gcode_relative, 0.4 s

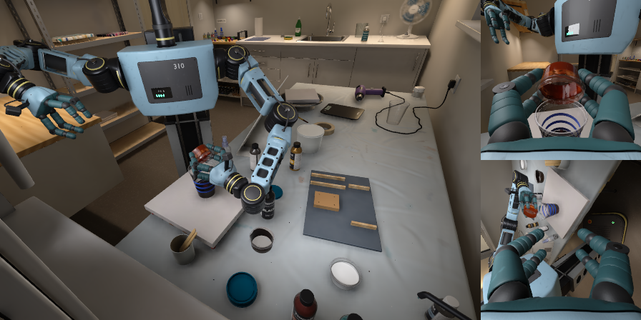R 297 -259 335, 12 69 -71, -12 -70 -70, 48, tips 18 -32 131, 19 32 131, -19 32 131, -19 -32 131. L 349 76 211, -78 -59 22, -61 79 0, 48, tips 19 31 131, 19 -33 131, -19 -32 131, -19 31 131. Base. Camera 961 136 602, -82 8 -57, 14 99 -6

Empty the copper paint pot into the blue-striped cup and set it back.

T1 G91 G1 X0.0 Y0.0 Z0.0 A0.0 B0.0 C0.0 S47.9
T2 G91 G1 X0.0 Y0.0 Z0.0 A0.0 B0.0 C0.0 S32.8
